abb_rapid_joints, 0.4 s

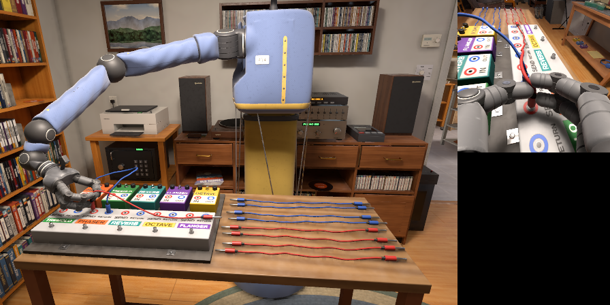R joints 73 61 -104 55 -35 71 119, 807 -589 105, 19 88 -43, 98 -21 1, 0, tips 0 -11 157, 15 3 158, -15 14 160. Torso joints 813. Base. Camera 1541 -42 537, -94 -13 -33, -13 99 -1
MoveAbsJ [72.7,61.2,-103.9,55.1,-34.6,70.8,119.2], vmax, fine, tool0;
g_MoveTo 0.0;
Set_thumb [0.0,-11.3,157.3];
Set_index [15.2,3.2,158.4];
Set_middle [-15.2,13.5,159.7];
Set_torso [813.3];
Set_base [0.0,0.0,0.0];

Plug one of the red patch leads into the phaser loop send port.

MoveAbsJ [71.5,60.7,-103.5,54.5,-34.4,71.0,119.1], vmax, fine, tool0;
Set_thumb [0.0,6.4,145.7];
Set_index [15.2,-9.5,150.4];
Set_middle [-15.2,-4.6,150.6];
